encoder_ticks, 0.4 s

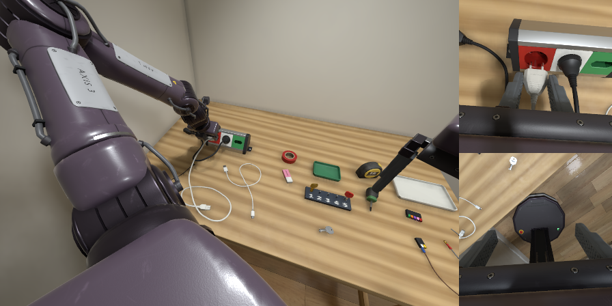R joints 146 12 -102 97 -85 54 172, 376 5 361, 0 0 -100, 0 -100 0, 110. L joints 5 124 -47 111 -22 -4 -40, 394 599 81, 41 28 -87, 56 -83 0, 34. Torso joints 670. Camera 103 69 584, 42 57 -71, 81 -59 0
3707,2183,890,3157,1086,2662,4009,110,2108,3456,1515,3314,1797,1999,1593,34,670

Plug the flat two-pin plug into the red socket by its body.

3706,2181,889,3155,1086,2662,4008,110,2097,3440,1532,3301,1785,1987,1599,1,670
